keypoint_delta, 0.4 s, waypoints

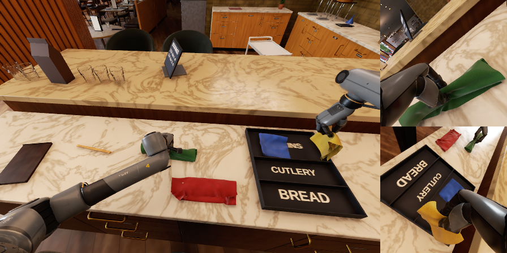R 585 474 422, 48 88 -5, -87 48 7, 0, tips 14 37 124, 24 50 125, 6 53 126, -13 48 121. L -100 612 437, 0 100 3, -8 3 -100, 0, tips 16 -35 123, 24 -52 125, 6 -51 124, -13 -51 121. Base. Head 6 46. Camera 644, 0 72 70, 100 0 0

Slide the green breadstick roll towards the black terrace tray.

R500500500t507531486i498482491m500488494r500500500 L499500493t502491498i499507498m500501499r500501499 B500500500
